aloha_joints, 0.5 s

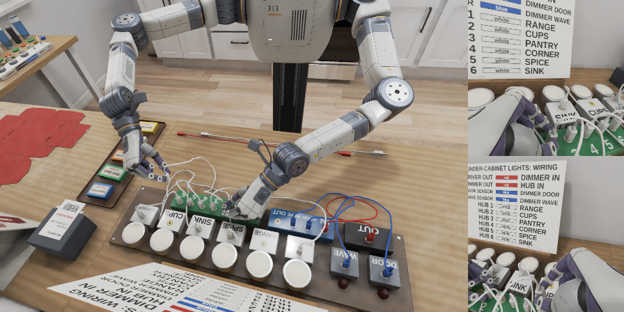R joints 91 56 -100 80 114 -33 25, 682 -254 962, 1 62 -79, 100 -2 0, 1, tips 16 36 124, 16 59 125, 7 45 62, -10 43 56, -22 42 51. L joints 64 16 -77 68 56 -27 71, 694 -87 859, 0 -74 -68, -100 2 -3, 3, tips 17 -34 124, 18 -60 125, 7 -45 63, -10 -43 56, -22 -41 51. Torso joints 653. Base. Camera 1011 91 1485, -61 -25 -75, -25 96 -12
[1.118, 0.280, -1.347, 1.181, 0.971, -0.473, 1.236, 0.04, 0.017, -0.034, 0.124, 0.018, -0.060, 0.125, 0.007, -0.045, 0.063, -0.010, -0.043, 0.056, -0.022, -0.041, 0.051, 1.596, 0.970, -1.754, 1.392, 1.983, -0.569, 0.443, 0.01, 0.016, 0.036, 0.124, 0.016, 0.059, 0.125, 0.007, 0.045, 0.062, -0.010, 0.043, 0.056, -0.022, 0.042, 0.051, 0.653, 0.000, 0.000, 0.000]

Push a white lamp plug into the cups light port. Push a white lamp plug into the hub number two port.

[1.167, 0.356, -1.353, 1.265, 1.025, -0.509, 1.236, 0.13, 0.016, -0.027, 0.124, 0.016, -0.067, 0.125, 0.006, -0.044, 0.073, -0.010, -0.041, 0.062, -0.022, -0.039, 0.056, 1.387, 0.714, -1.545, 0.900, 2.275, -0.656, 0.035, 0.00, 0.017, 0.052, 0.118, 0.019, 0.043, 0.120, 0.007, 0.045, 0.062, -0.010, 0.043, 0.056, -0.021, 0.042, 0.051, 0.653, 0.000, 0.000, 0.000]
